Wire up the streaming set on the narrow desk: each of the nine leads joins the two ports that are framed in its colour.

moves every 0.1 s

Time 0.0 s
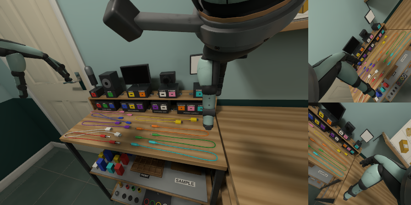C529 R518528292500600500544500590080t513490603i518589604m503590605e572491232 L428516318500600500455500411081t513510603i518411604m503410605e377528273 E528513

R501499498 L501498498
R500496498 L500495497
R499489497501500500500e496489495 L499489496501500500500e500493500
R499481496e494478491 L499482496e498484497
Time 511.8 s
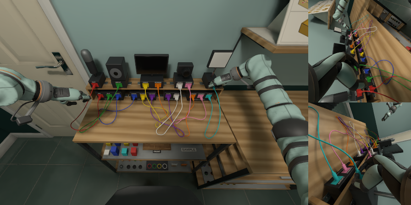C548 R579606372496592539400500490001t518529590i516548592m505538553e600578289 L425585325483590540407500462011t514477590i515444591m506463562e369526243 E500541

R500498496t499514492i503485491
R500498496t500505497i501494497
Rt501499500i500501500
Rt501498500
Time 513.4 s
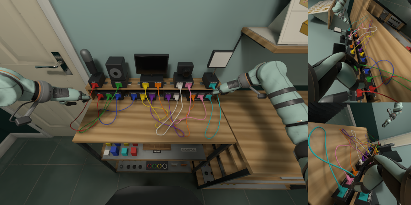C548 R579603353497592540400501492012t514522590i514557591m505536562e612583274 L425585324483590541407500462011t514477590i515444591m506463562e368526242 E500541

R496478442500510501500e531501451
R494475442500515501500e529495449
R493475444501517501500t500497500i500503500e525490450
R493477449501517500500t499492500i499508500e520487456
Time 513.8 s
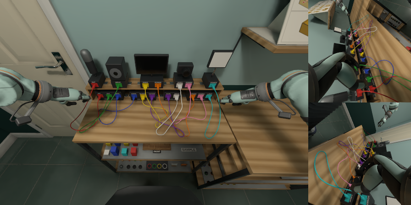C548 R577593329507591542401500515017t514519590i514560591m505536562e625582252 L425585325483590541407500462011t514477590i515444591m506463562e368526243 E500541

R494479455501515500500t499488503i499512503e515487462
R495483463501513501500t499489503e510488470
R496486470500510501500e507490477
R497489478500508501500
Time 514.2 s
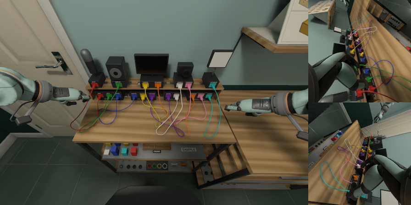C548 R575586314514590541405500532034t513507593i513571594m505536562e630577238 L425585325483590541407500462011t514477590i515444591m506463562e369526243 E500541

R498492485500506500500i500501500
R499495491
hold
hold
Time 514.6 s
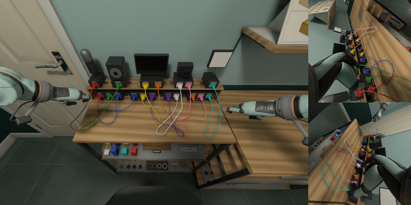C548 R575585311516590541407500536035t513507593i513572594m505536562e631575235 L425585325483590541407500462011t514477590i515444591m506463562e369526243 E500541

hold
hold
hold
hold
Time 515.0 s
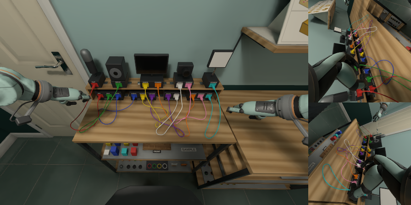C548 R575585311515590541407500536035t513507593i513572594m505536562e631575235 L425585325483590541407500462011t514477590i515444591m506463562e369526243 E500541

hold
hold
hold
hold
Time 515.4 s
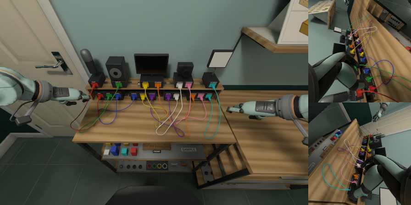C548 R575585311515590541407500536035t513507593i513572594m505536562e631575235 L425585325483590541407500462011t514477590i515444591m506463562e369526243 E500541

done
